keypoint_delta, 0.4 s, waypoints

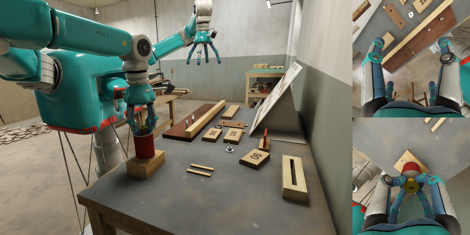R -105 188 515, -1 100 1, -48 0 -88, 26, tips 0 -19 123, 19 0 123, 0 20 122, -20 0 123. L 122 28 914, 0 100 1, -39 1 -92, 126, tips 0 73 123, 73 0 123, 0 -73 123, -73 0 123. Base. Camera 319, -2 30 95, 100 5 0

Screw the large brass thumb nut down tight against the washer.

R500500501481500510519500487t500498500i503500500m500503500r497500500 L500500500 B500500500
